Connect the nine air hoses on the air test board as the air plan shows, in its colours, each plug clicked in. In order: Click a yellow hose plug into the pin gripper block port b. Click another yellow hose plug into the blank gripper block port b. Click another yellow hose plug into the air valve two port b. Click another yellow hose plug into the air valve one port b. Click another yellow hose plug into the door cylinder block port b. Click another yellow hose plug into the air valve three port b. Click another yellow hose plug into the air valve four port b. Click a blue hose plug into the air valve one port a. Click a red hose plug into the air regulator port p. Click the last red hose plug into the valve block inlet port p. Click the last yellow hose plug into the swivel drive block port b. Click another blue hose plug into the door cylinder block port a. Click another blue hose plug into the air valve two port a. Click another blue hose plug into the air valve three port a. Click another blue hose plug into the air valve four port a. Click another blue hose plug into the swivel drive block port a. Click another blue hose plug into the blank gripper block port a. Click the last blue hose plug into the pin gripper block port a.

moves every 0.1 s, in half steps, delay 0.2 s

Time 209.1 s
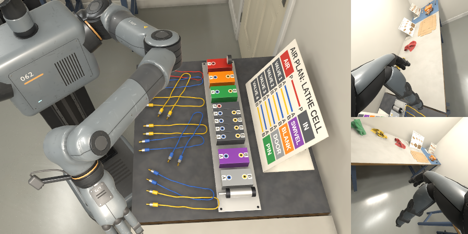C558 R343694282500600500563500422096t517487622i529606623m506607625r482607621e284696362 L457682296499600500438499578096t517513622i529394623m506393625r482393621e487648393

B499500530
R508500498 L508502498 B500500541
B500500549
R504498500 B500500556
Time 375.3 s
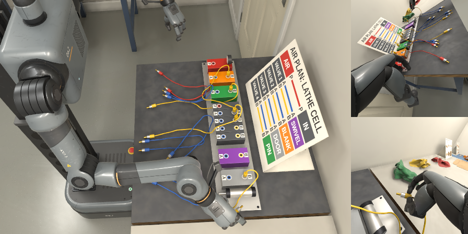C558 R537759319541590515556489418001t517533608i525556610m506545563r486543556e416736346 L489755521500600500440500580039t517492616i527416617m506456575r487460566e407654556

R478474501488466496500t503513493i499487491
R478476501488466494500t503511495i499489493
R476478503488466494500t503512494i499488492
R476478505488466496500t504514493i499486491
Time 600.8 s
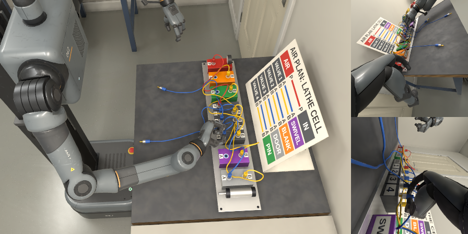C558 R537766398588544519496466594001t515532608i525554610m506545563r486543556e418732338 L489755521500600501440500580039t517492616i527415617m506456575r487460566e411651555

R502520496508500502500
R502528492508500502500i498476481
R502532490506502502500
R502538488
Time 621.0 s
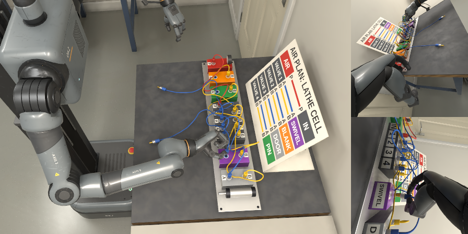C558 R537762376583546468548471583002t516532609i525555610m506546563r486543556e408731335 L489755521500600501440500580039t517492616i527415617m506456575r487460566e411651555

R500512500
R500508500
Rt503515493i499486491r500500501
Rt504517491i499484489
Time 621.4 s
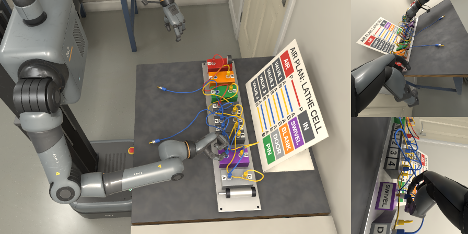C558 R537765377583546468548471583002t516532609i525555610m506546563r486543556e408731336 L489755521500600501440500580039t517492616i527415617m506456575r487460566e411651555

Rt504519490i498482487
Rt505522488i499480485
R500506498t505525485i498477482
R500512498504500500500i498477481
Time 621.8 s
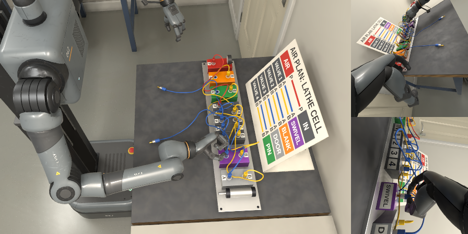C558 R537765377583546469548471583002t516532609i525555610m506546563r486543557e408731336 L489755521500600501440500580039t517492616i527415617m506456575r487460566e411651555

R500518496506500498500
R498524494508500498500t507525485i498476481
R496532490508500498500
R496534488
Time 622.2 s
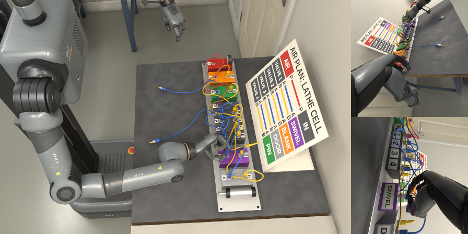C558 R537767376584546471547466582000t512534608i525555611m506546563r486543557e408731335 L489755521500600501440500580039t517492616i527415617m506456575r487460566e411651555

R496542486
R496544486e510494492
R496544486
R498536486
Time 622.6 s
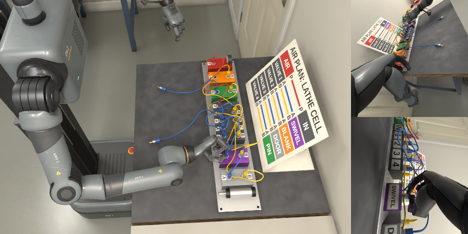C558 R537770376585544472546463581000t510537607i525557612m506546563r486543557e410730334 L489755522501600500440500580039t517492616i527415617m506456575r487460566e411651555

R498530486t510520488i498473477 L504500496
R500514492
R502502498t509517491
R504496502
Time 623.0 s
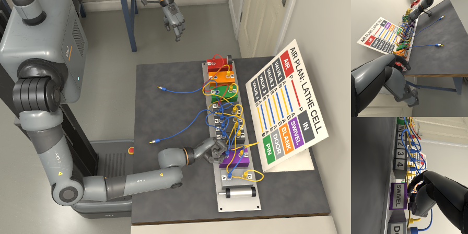C558 R537771376585545472546464581000t512540604i525559614m506546563r486543557e410730333 L489755521500600501440500580039t517492616i527415617m506456575r487460566e411651555

R504490504
R504490504 L498498500
R504494504
hold
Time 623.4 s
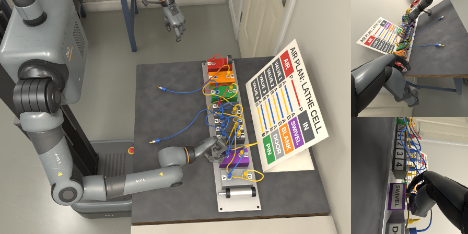C558 R537770376584546471547465581000t513538605i525558614m506546563r486543557e409731334 L490755521500600501440500580039t517492616i527415617m506456575r487460566e412651555

hold
R502498504 L500502502
hold
hold
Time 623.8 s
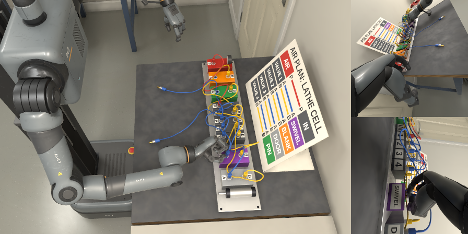C558 R537770376584546471547465581000t512538605i525558613m506546563r486543557e409731335 L489755521500600501440500580039t517492616i527415617m506456575r487460566e411651555

R500500500t508520489i498474477 L500500500 B500500500
hold
hold
hold
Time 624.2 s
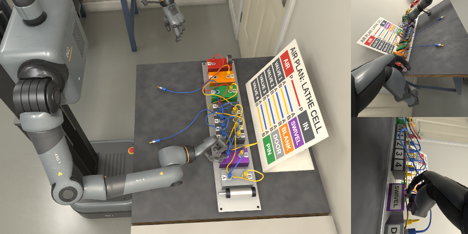C558 R537770376584546471547465581000t512538605i525558613m506546563r486543557e409731335 L489755521500600501440500580039t517492616i527415617m506456575r487460566e411651555

Rt506516491i498478483
R502500502t502506497i499490494
Rt500499500i500501500
R502498502
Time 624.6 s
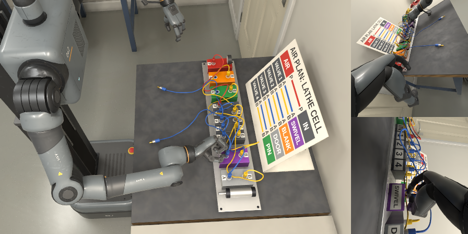C558 R537770377584546471547465581000t512538605i525558613m506546563r486543557e409731335 L489755521500600501440500580039t517492616i527415617m506456575r487460566e411651555

Rt500498500i500503500
Rt500498500i500503500
Rt501494500i501506499m500500501r500499501
R500502500t503489501i501509497m500499505r500499504
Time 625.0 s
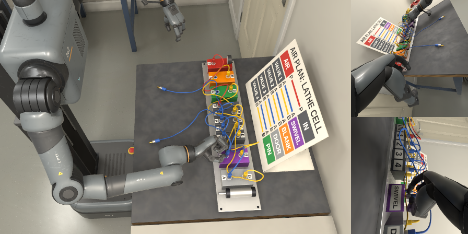C558 R538770377584546471547465581001t512535605i525560613m506546563r486543557e410731335 L489755521500600501440500580039t517492616i527415617m506456575r487460566e411651555

Rt504491502i501507497m500500506r500497507
Rt503496502i500503498m500500506r500498507
R500500500t502500501i500499498m500500506r500499505
Rt502501500r500500503
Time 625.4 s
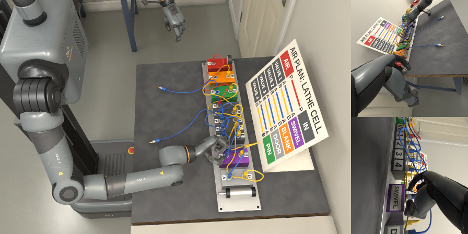C558 R538770377584546471547465581014t515526607i526568610m506545569r487540563e410731335 L489755521500600501440500580039t517492616i527415617m506456575r487460566e411651555

Ri500499499m500499504r500500502
Rt501500500
hold
hold
hold
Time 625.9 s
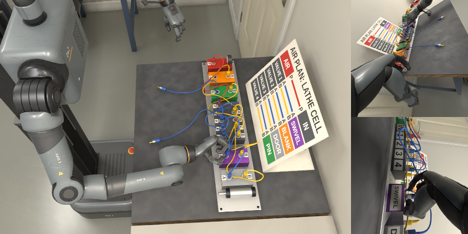C558 R538770377584546471547465581012t517527607i526566609m506544575r487540566e410731335 L489755521500600501440500580039t517492616i527415617m506456575r487460566e411651555

R500498500
R500496500498500500500
R500492500496500500500
R500490500494500500500
R502486500492498500500
R504486500492498500500
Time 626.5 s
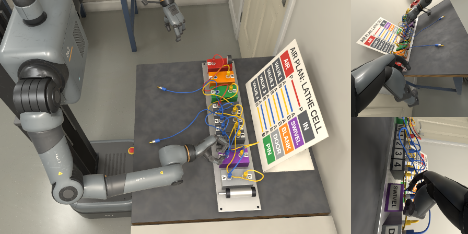C558 R538769377584545470547467582012t517527607i526566609m506544575r487540566e409731336 L489755521500600501440500580039t517492616i527415617m506456575r487460566e411651555

R506488500492498498500
R508490502494500498500
R508494502496500500500
R506496502496500500500
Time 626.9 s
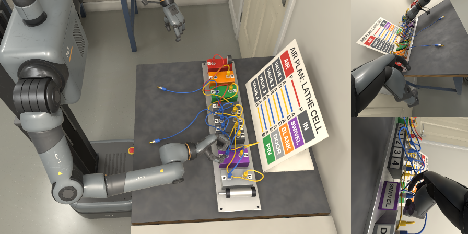C558 R539766377585543469546472584012t517527607i526566609m506544575r487540566e409731336 L489755521500600501440500580039t517492616i527415617m506456575r487460566e411651555

Rm500500501
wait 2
R500500500
R500500498t500505500i500495500
R498500496500498500500
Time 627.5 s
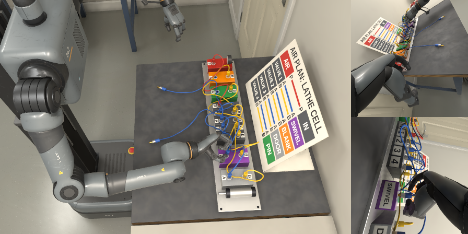C558 R540766377585542468546473585012t517527607i526566609m506544575r487540566e410732337 L489755521500600501440500580039t517492616i527415617m506456575r487460566e411651555

Rt500504500i500495500
Ri500495500
Rt500501500i500495500
Rt500501500i500499500
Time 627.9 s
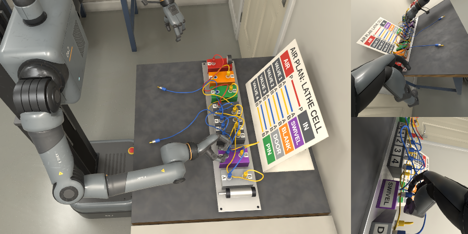C558 R539766376585542469545473585005t517531607i525561609m506544575r487540566e410731335 L489755521500600501440500580039t517492616i527415617m506456575r487460566e411651555

Rt500503500i500501500
Rt500504500
Rt500504500
Rt501507497i499491496m500500498r500500499
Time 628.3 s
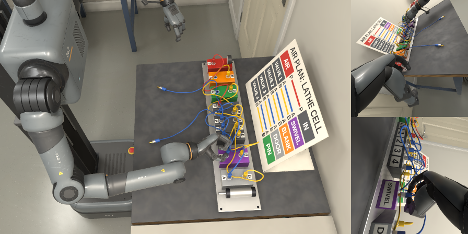C558 R539766376585542469545473585003t517533608i525560609m506544575r487540566e410731335 L489755521500600501440500580039t517492616i527415617m506456575r487460566e411651555

R500500500t503515492i499483490m500500497r500500497
Rt504521487i498478485
Rt504521487i498479486m500500497r500500497
Rm500500497r500500497
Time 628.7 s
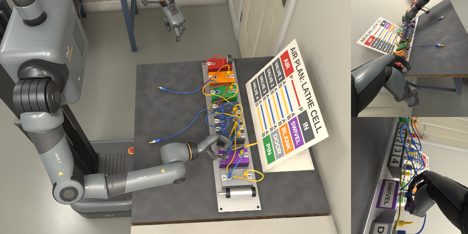C558 R539766376585542469545473585000t517535607i525558608m506544573r487540564e410731335 L489755521500600501440500580039t517492616i527415617m506456575r487460566e411651555

Rm500500497
Rt505521487m500500497r500500497
Rm500500497r500500497
hold
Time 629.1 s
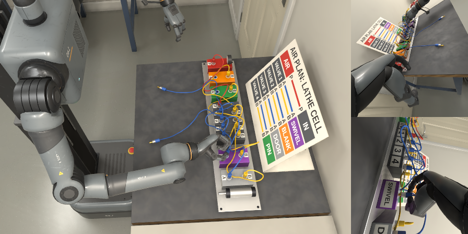C558 R540766376585542469545473585000t516536607i525557609m506544570r487540561e410731335 L489755521500600501440500580039t517492616i527415617m506456575r487460566e411651555

Rt505522487i498479485m500500497r500501498
hold
hold
Rm500501498r500501499
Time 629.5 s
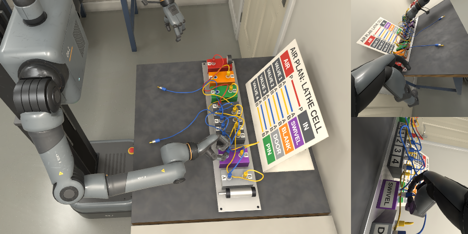C558 R539766376585542469545473585000t516536607i525557609m506544566r487541558e410731335 L489755521500600501440500580039t517492616i527415617m506456575r487460566e411651555

hold
hold
R498498498
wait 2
R496506496
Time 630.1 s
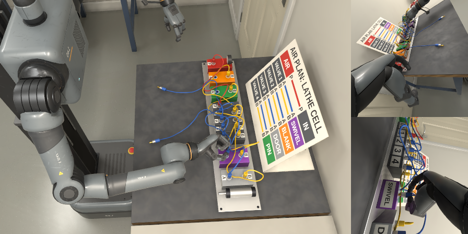C558 R539766376585542469545473585000t516536607i525557609m506545564r487542557e410731335 L489755521500600501440500580039t517492616i527415617m506456575r487460566e411651555

R492510492
R492512492
hold
hold
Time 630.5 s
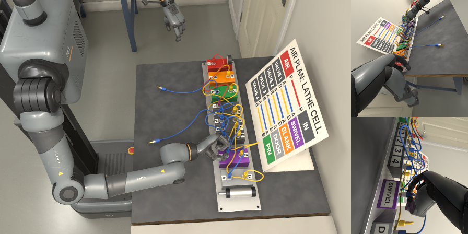C558 R539766376585542469545472585000t516537607i525558609m506545564r487542557e410730334 L489755521500600501440500580039t517492616i527415617m506456575r487460566e411651555

R494516490
R490522488
R490522488
hold
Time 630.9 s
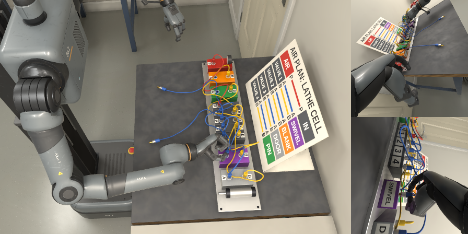C558 R539766376586541469544472585000t516537607i525558609m506545564r487542557e410730334 L489755521500600501440500580039t517492616i527415617m506456575r487460566e411651555

L502498496
hold
R494520488
R494526486
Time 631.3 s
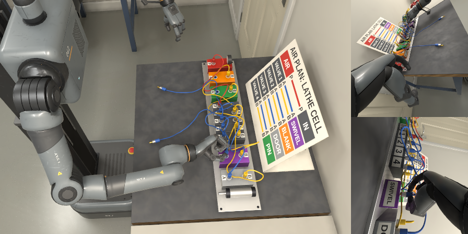C558 R538767376586541469544471585000t516537607i525559609m506545564r487542557e410730334 L489755521500600501440500580039t517492616i527415617m506456575r487460566e411651555

R496530486
R496530488
L502500498
hold
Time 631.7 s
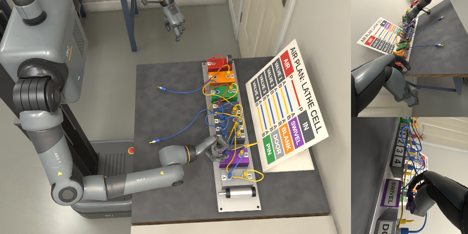C558 R538768375586541469544471585000t515538607i525559609m506545564r487542557e410729333 L489755521500600500440500580039t517492616i527415617m506456575r487460566e411651555

hold
R494530490
R494532490
R494532490
hold
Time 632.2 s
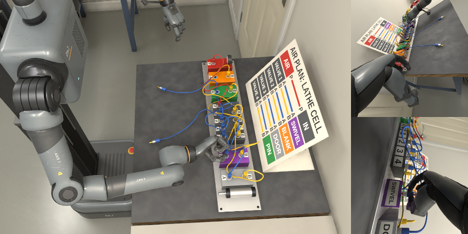C558 R538768375586541469544471585000t514538606i525559609m506545564r487542557e410730333 L489755522500600500440500580039t517492616i527415617m506456575r487460566e411651555

hold
R496518492
R500514494
R502510496
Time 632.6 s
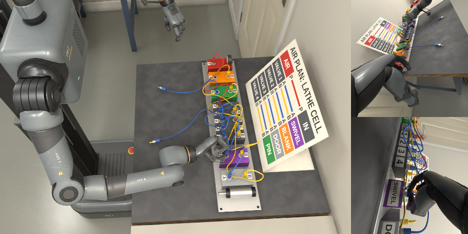C558 R538769376586541469545471585000t514538606i525559609m506545564r487542557e411730334 L489755521500600500440500580039t517492616i527415617m506456575r487460566e411651555

R502506496
R502506496
hold
R500506496
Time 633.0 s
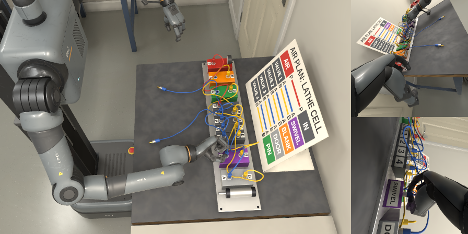C558 R539769376585542469545472585000t515538607i525559609m506545564r487542557e410730334 L489755521500600501440500580039t517492616i527415617m506456575r487460566e411651555

hold
R500500498500500500500
hold
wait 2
R500500500500500500500
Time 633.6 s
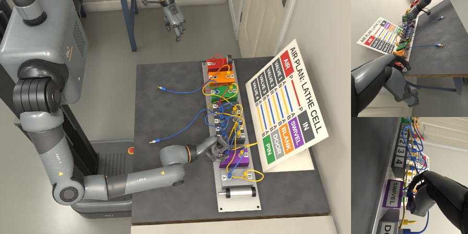C558 R539769376585542469545472585000t515538607i525559609m506545564r487542557e410730334 L489755521500600501440500580039t517492616i527415617m506456575r487460566e411651555

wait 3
Ri498477484r500501499
R500502498t505515492i498481489m500500501r500500501
R500504496498500502500t503498503i500498501m500499505r500499504
R500506496496500502500t501480508i502519507m500500506r500498508
Rt500474508i502526508m500499508r500500507
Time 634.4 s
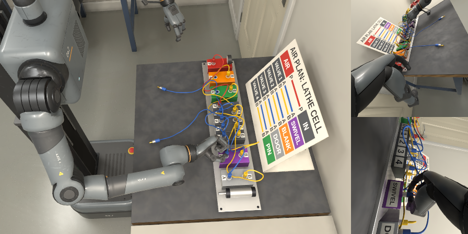C558 R539768376585542469545472585000t515537607i525558609m506545564r486543557e410730334 L489755521500600501440500580039t517492616i527415617m506456575r487460566e411651555

Rt502474505i503528505m500500507r500499505
Ri501513501r500499503
Rt501494500i500503500
Ri500498500m500500501
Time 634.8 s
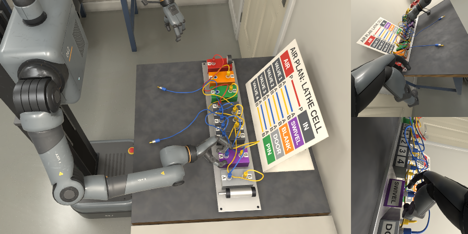C558 R539769375585542468545473585037t516511615i527585617m506544574r487541565e411730334 L489755521500600501440500580039t517492616i527415617m506456575r487460566e411651555

hold
R498500500
R498496500
R498490500
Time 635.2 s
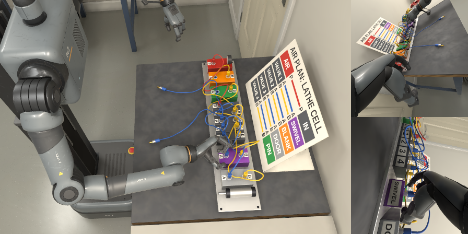C558 R539769375585542468545473585040t517508615i527584617m506544575r487540566e410730334 L489755521500600501440500580039t517492616i527415617m506456575r487460566e411651555

R496480502500500504500
R492466502500498508500
R484452505501494516500
R474442505501492526500e482498495
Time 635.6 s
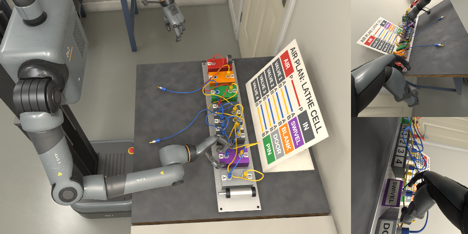C558 R538766376584544469545474585039t517508615i527584617m506544575r487540566e408730334 L489755521500600501440500580039t517492616i527415617m506456575r487460566e411651555

R462442505501490534500e484498495
R454444508503488536500
R448452506503488536500
R446462506501490534500
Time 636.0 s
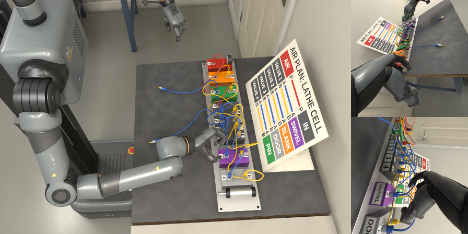C558 R531755377575561474544483588039t517508615i527584617m506544575r487540566e405729332 L489755521500600501440500580039t517492616i527415617m506456575r487460566e411651555

R452472506501490528500
R462480503501492524500
R476488501501496516500
R490494500
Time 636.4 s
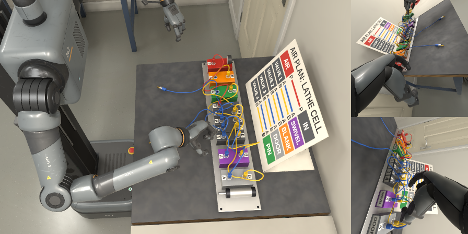C558 R519748379562576481540491591039t517508615i527584617m506544575r487540566e405725327 L489755521500600501440500580039t517492616i527415617m506456575r487460566e411651555

hold
R500502500
hold
hold
hold
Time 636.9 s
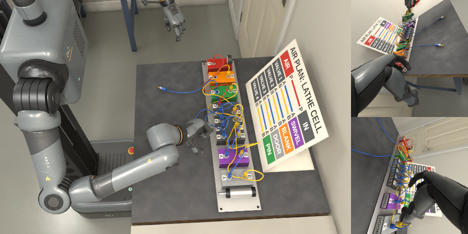C558 R517747379558579481539493592039t517508615i527584617m506544575r487540566e406725326 L489755521500600501440500580039t517492616i527415617m506456575r487460566e411651555

R502502500
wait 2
R498498498500500502500 L500500498t500499499i500501499
R494492490502502506500 L498504488500506502500t500494492i500506492
R487488476506504512500 L495508478500514506500t500488492i499512492
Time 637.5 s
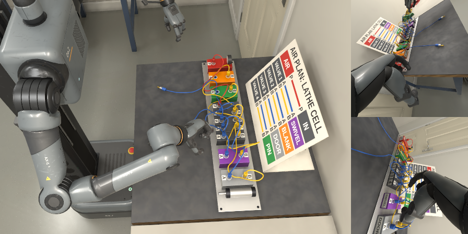C558 R517747379558579481539493592039t517508615i527584617m506544575r487540566e406725326 L489755521500600501440500580039t517492616i527415617m506456575r487460566e411651555

R479484463509504520500 L495510466502522510500t500489494i499511494
R472482451511506528500 L492514456502526514500t500490498i499510498
R468484441513508532500 L492516448503530516500t500498499i500504498
R464488435513508534500 L490518444503534516500t500493498i499510496m500500498r500500498
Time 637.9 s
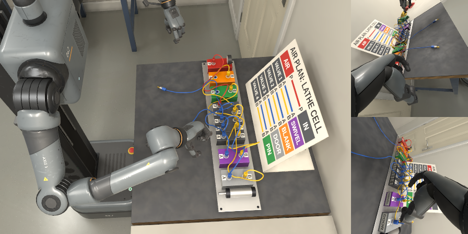C558 R513744373548586484542493590039t517508615i527584617m506544575r487540566e405722323 L488757515495600502451496587022t517480608i526427610m506456575r487460566e418652554

R462496435513508534500 L490518444503534516500t500499500i500502500m500500499r500500501e559518484
R462508435513508534500 L490516444503534516500t500499500m500500501r500500501
R464524437513506536500 L490516444503534516500t500501500i500499501m500500501r500500501
R468534441513506534500 L490516442503534516500t500493498i499508497m500500498r500500498
